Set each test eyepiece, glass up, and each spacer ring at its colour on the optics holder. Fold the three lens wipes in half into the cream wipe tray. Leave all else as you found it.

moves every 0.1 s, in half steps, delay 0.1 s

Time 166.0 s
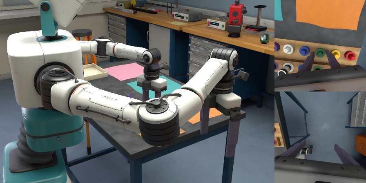C523 R559630458500600500535500406128e512580402 L514658565500600500574500432052e457593613

L500480500
L500478500
L500478500
L500478500
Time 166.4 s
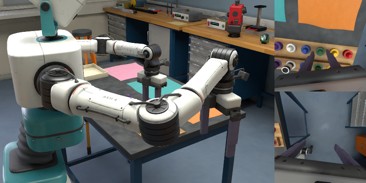C523 R559630458500600500535500406128e512580402 L514653565500600500574500432052e458591613

L500478500500502500500
L500478500500514500500
L500480500500526500500
L500480500500532500500
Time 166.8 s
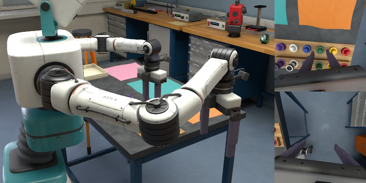C523 R559630458500600500535500406128e512580402 L514649565500600500568500427052e458590614

L500478500500536500500
L500478500500538500500
L500478500500538500500
L502478499500536500500
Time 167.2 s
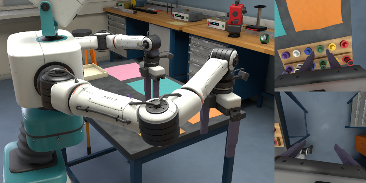C523 R559630458500600500535500406128e512580402 L514643565500600500543500410052e458586614

L502478499500536500500
L500478500501538502500
L501478497500538500503
L501478497500536500500
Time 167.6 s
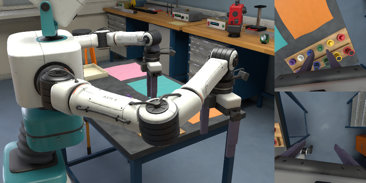C523 R559630458500600500535500406128e512580402 L515638564500600500515500401052e459584613

L501480497500536500500
L503480497500536500500
L503478495500536500504
L503478495500538500500e505480496
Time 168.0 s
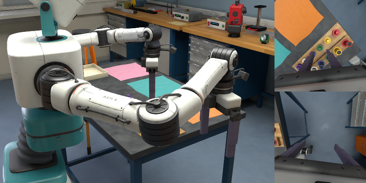C523 R559630458500600500535500406128e512580402 L515633564500600500487500401056e460581613

L503480495500538500500e501466497
L503480495500536500500e501468497
L503480495498536501500e504482494
L502482493498532501500e504490494
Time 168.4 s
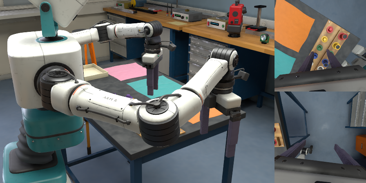C523 R559630458500600500535500406128e512581402 L516629562500600500459500409056e461575612

L503486495500526500500e506498494
L503488495500520500500e506498494
L501494497500514500500
L502498499
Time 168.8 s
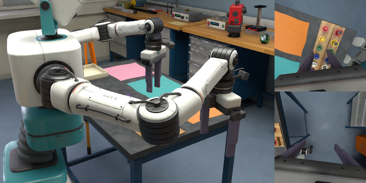C523 R559630458500600500535500406128e512580402 L516626561500600500445500417056e462575611

L502498499500502500500
hold
hold
hold
B498500506
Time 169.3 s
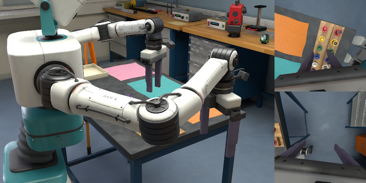C523 R559630458500600500535500406128e512580402 L516626561500600500444500417056e462574611

B495500516
L498500501 B491500528
R499498503 B488500538
L497500503 B485499548
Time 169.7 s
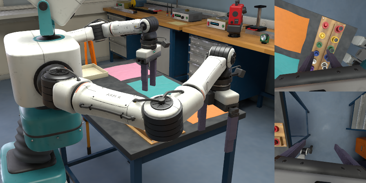C523 R558630468500600500543500410128e516580409 L508626568500600500451500413056e449574613

R501500502 B482499557
R501500502 B480499564
B478499569
B477498573
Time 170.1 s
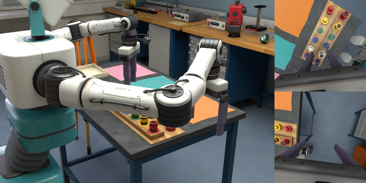C523 R554630493500600500559500419128e523580427 L484626581500600500468500405056e419575614

B476498576
R500500500 B476498577
B477498575
B478498572
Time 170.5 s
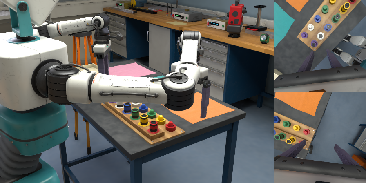C523 R542630521500600500576500435128e527580449 L454626590500600500491500400056e382575607

B479499568
B481499562
B483499553
B486500544
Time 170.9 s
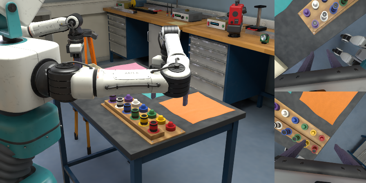C523 R527630541500600500587500451128e527580468 L427626592500600500511500401056e354575595

R501500497 B489500535
L502500499 B493500524
R502500499 B496500513
R503502497 L504500501 B499500506
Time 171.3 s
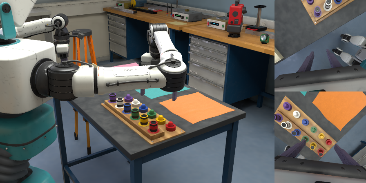C523 R520630548500600500591500458128e526580475 L417626591500600500518500402056e344575589

B501500508
R500500500 L500500500 B503500518
R499500503 B503500529
B504500538
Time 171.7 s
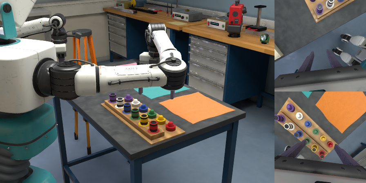C523 R517630555500600500593500463128e526580483 L411626593500600500523500403056e338574586

R499500503 L498500501 B505500546
L498500501 B506500554
B506500561
B507501567
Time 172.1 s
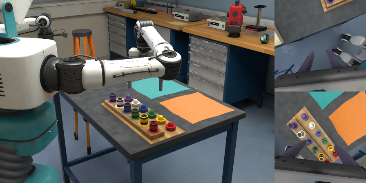C523 R503630578500600500598500479128e523580508 L393626598500600500539500408056e321574579

R498498501 L497500499 B508501572
B508501575
B508500577
B509500579
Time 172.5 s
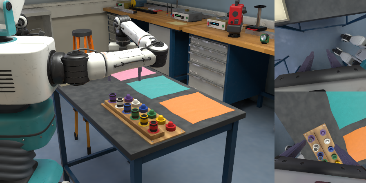C523 R480630601500600500600500499128e516580532 L368626599500600500556500417056e305575568

B509501579
B508501577
B508501574
B508500571
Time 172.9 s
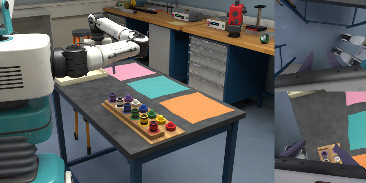C523 R444630625500600500597500525128e495580572 L337626593500600500576500436056e282575544

B507500566
B506500560
B506501553
R502500499 B505500545
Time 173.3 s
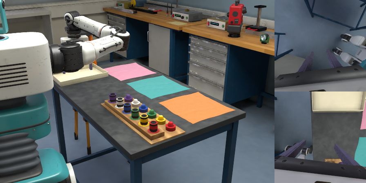C523 R416630635500600500590500543128e476580593 L317626584500600500587500451056e272575525

L501500502 B504500536
L503500501 B503500527
R502500499 L503500501 B502500518
R504500499 B501500508
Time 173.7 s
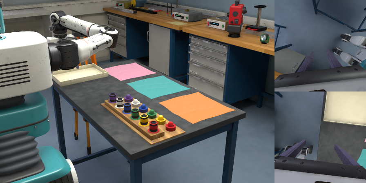C523 R403630638500600500586500551128e466580601 L308626578500600500591500459056e269575516

L503500501 B504500501
B512500499
B523500500
B533500501
